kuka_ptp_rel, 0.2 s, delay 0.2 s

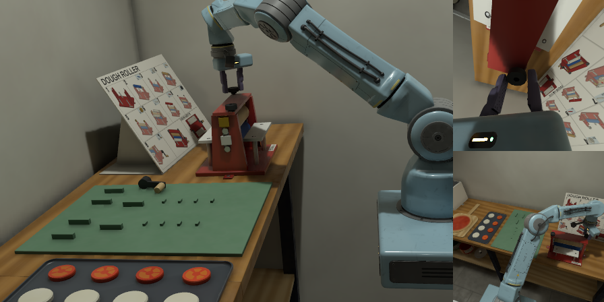R joints 4 47 -57 68 8 100 -32, 576 -305 185, 0 0 -100, 81 59 0, 35. Torso joints 497. Base. Camera 189 1203 469, 25 -93 -29, -97 -23 -11

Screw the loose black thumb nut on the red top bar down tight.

PTP_REL {A1 2.35, A2 -3.13, A3 6.68, A4 2.07, A5 -3.85, A6 -3.58, A7 -20.24}
